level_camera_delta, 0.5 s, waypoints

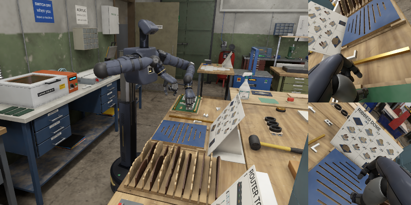R 111 382 1297, 0 100 0, 98 0 -21, 19, tips 15 23 125, 15 71 125, 6 44 74, -10 40 66, -21 39 59. L 279 581 1627, 0 100 -4, -9 4 99, 14, tips 15 -26 124, 15 -68 125, 6 -44 74, -10 -40 66, -21 -39 60. Base. Camera 653, 1 32 95, 100 -2 0

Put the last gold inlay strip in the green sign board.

R500500500500500500501t500499499i500500500m500500500r500500500l500500500 L471513409498543501501t500501501i500500500m500500500r500500500l500500500 B500500500
